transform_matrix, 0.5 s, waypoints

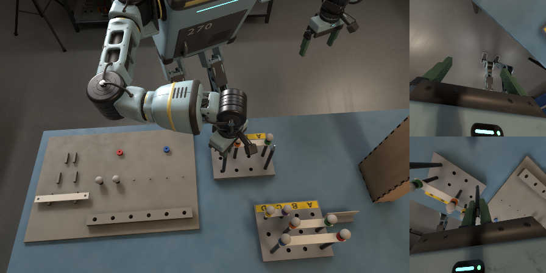R 539 -169 178, -1 0 -100, 40 -92 0, 11. L 332 300 229, 0 0 -100, 0 -100 0, 110. Base. Camera 881 -406 923, -47 23 -85, 44 90 0
right matrix: 0.915 0.402 -0.007 0.539 0.402 -0.915 -0.005 -0.169 -0.008 0.001 -1.000 0.178; gripper: 0.011
left matrix: 1.000 0.001 0.001 0.332 0.001 -1.000 0.000 0.300 0.001 0.000 -1.000 0.229; gripper: 0.110
base: 0.000 0.000 0.000

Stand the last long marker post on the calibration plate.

right matrix: 0.915 0.403 -0.006 0.539 0.403 -0.915 -0.002 -0.164 -0.006 0.000 -1.000 0.169; gripper: 0.000
left matrix: 1.000 0.001 0.001 0.332 0.001 -1.000 -0.001 0.300 0.001 0.001 -1.000 0.229
